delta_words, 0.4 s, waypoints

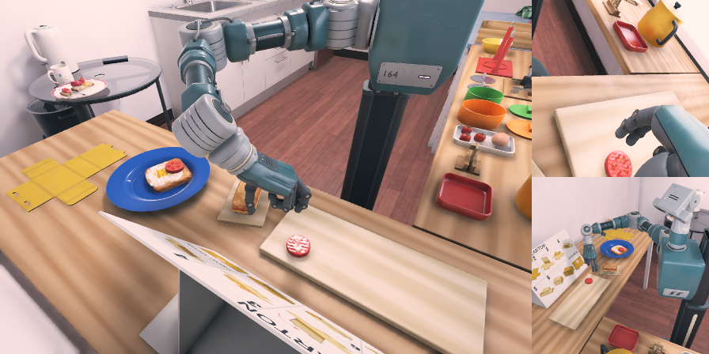R 11 398 386, 1 100 0, 100 -1 10, 76, tips 15 1 124, 24 92 125, 6 92 125, -9 41 66, -21 39 60. Base. Camera 498, -1 64 77, 100 2 0

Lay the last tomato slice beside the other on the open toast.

R right 47 down 46 near 39 ccw 12 close 1t500500500i500500500m500499500r500500500l501500499 B500500500
